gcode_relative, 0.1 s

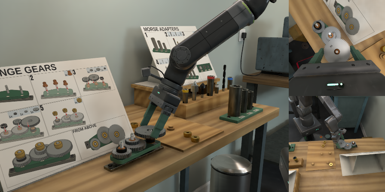R 577 108 65, 38 25 -89, 54 -84 0, 88. Camera 374 917 365, 25 -94 -23, -97 -26 0

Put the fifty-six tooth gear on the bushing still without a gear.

G91 G1 X0.2 Y0.2 Z-1.7 A0.0 B0.0 C0.0 S74.2
